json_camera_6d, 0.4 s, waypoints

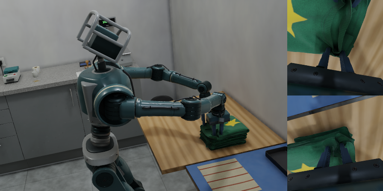R 387 196 1684, 9 87 48, -97 19 -15, 27. L 355 153 1794, 13 94 30, -97 18 -16, 28. Base. Camera 970, -11 -91 -39
{"right": {"position": [0.387, 0.196, 1.684], "rotation": [0.224, 0.456, -0.861, -0.970, 0.189, -0.152], "gripper": 0.027}, "left": {"position": [0.355, 0.153, 1.794], "rotation": [0.203, 0.271, -0.941, -0.970, 0.185, -0.156], "gripper": 0.028}, "base": [0.000, 0.000, 0.000]}

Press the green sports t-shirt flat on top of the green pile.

{"right": {"position": [0.386, 0.194, 1.683], "rotation": [0.224, 0.456, -0.861, -0.970, 0.186, -0.153], "gripper": 0.027}, "left": {"position": [0.355, 0.151, 1.794], "rotation": [0.204, 0.272, -0.940, -0.970, 0.183, -0.158], "gripper": 0.028}, "base": [0.000, 0.000, 0.000]}
